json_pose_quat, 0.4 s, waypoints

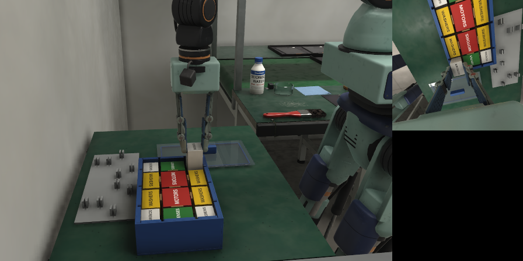R 453 81 877, 0 0 -100, 100 1 0, 32. Camera 530 823 1217, -10 -92 -39, -99 11 0
{"arm": {"position": [0.453, 0.081, 0.877], "rotation": [0.001, 0.703, 0.711, 0.000], "gripper": 0.032}}

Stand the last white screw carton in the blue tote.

{"arm": {"position": [0.453, 0.081, 0.866], "rotation": [0.001, 0.706, 0.708, 0.000], "gripper": 0.022}}
